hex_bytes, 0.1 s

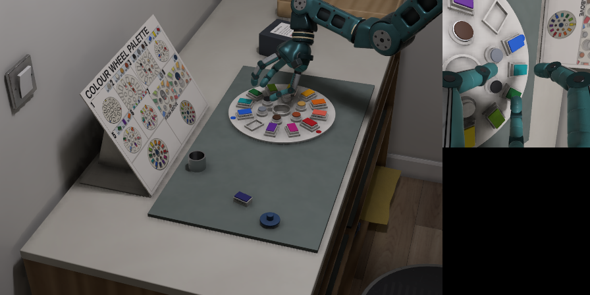R 92 1040 1722, -67 72 -16, -62 -44 65, 58, tips 0 -38 152, 31 18 153, -33 19 153. Base. Camera 1121, -1 58 81, 100 3 0

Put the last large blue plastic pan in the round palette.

8F77818337E58347879B7800800800800800800800800800800800800
